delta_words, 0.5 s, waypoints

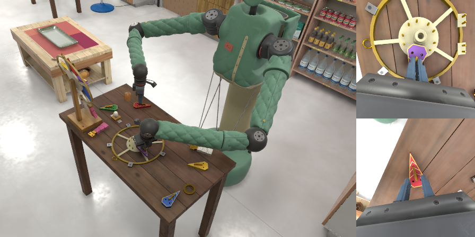R -143 1106 1394, 0 100 0, 4 0 -100, 28. L -92 1102 1009, -16 94 31, 89 0 46, 4. Base. Camera 1159, 5 66 75, 100 -8 0

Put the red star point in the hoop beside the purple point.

R down 24 L down 15 near 1 close 4 B500500500
